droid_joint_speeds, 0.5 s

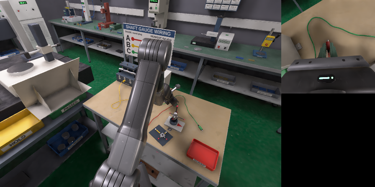R joints 41 55 93 -86 23 119, 480 -480 20, 10 -59 -80, -98 -17 0, 12. Torso joints 479. Base. Camera -87 -30 681, 73 -24 -64, -31 -95 0

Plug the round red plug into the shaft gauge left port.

[-0.18, -0.29, 0.15, 0.14, 0.07, -0.13, 1.00, 0.000, 0.000, 0.000, 0.000]
